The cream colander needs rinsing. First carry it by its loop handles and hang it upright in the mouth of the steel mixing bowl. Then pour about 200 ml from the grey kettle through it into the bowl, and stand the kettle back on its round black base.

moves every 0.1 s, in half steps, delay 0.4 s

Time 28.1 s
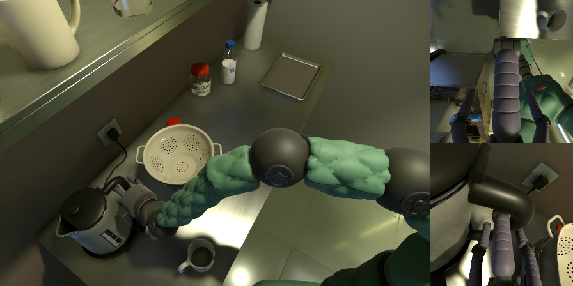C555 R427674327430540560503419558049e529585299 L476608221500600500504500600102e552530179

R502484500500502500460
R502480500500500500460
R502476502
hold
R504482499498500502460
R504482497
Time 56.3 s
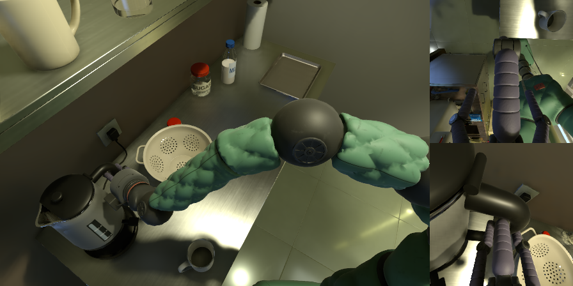C555 R426649327430542558502420560033e536568300 L476608221500600500504500600102e552530179

R556394540495496505500
R574412555497494505500
R588434569497490505500
R594454578497490505500
R598472587496488503500
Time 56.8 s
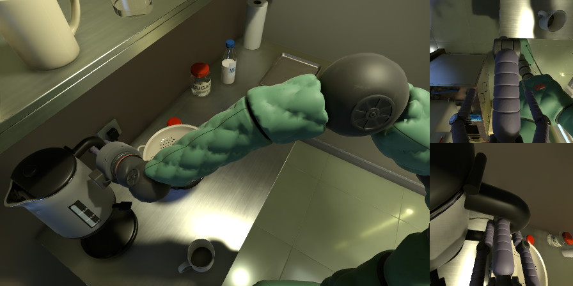C555 R429622330429542556500420560033e546551300 L476608221500600500504500600102e552530179

R599486591496488503500
R601492593496488503500
R601496593496488503500
R596494588496490503500
R591494582496490501500
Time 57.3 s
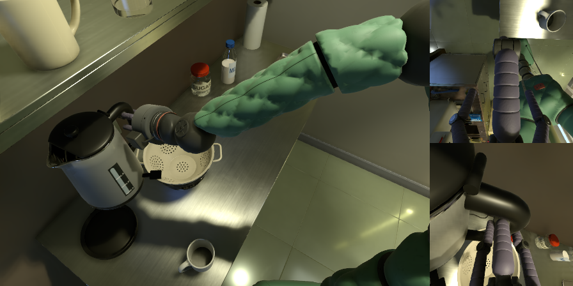C555 R448611346423541549496420560033e566538309 L476608221500600500504500600102e552530179

R586496577496490501500
R586496575496490501500
R585496573496492503500
R591496572496492503500
R595496572496490503500
